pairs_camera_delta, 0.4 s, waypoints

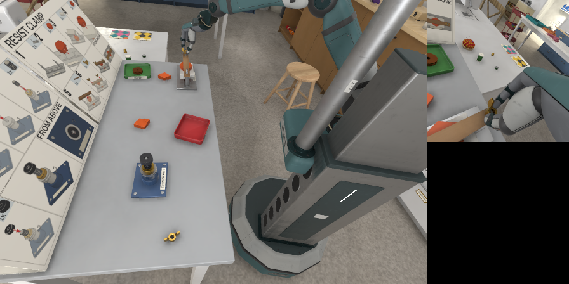R -120 -408 922, -27 72 64, -63 -63 44, 5, tips 15 33 124, 16 60 125, 7 45 63. Base. Camera 539, 11 -65 -75

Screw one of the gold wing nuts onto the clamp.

position x=+0 y=+3 z=+4 rotation rx=-2.1 ry=+0.4 rz=+4.4 grip=-5 thumb thumb_x=+1 thumb_y=+10 thumb_z=-2 index index_x=+2 index_y=-9 index_z=-2 middle middle_x=+0 middle_y=+0 middle_z=+0
